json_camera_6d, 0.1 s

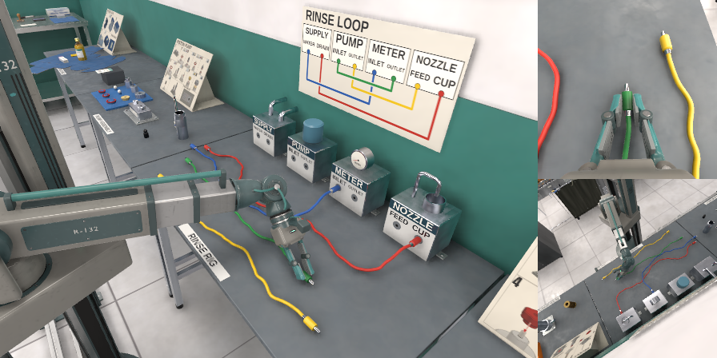R 90 238 902, 38 93 -3, -82 32 -48, 16. Base. Camera 726, 0 -83 -56
{"arm": {"position": [0.090, 0.238, 0.902], "rotation": [0.433, -0.201, -0.878, -0.818, 0.320, -0.477], "gripper": 0.016}, "base": [0.000, 0.000, 0.000]}

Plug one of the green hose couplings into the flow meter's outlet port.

{"arm": {"position": [0.089, 0.228, 0.897], "rotation": [0.433, -0.201, -0.879, -0.818, 0.320, -0.477], "gripper": 0.000}, "base": [0.000, 0.000, 0.000]}
